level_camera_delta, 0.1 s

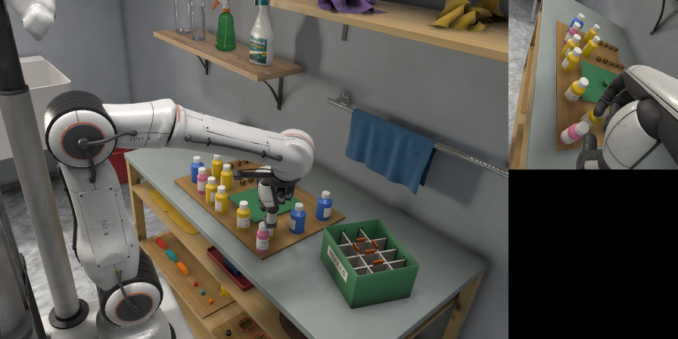R 56 659 904, 0 100 0, -13 0 99, 19, tips 24 38 154, 24 95 156, 9 62 105, -14 57 93, -30 55 84. Base. Camera 787, 2 50 87, 100 -4 0

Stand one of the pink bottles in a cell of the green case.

R499519507500500500494t500504501i500495500m500500501r500500501l501500500 B500500500
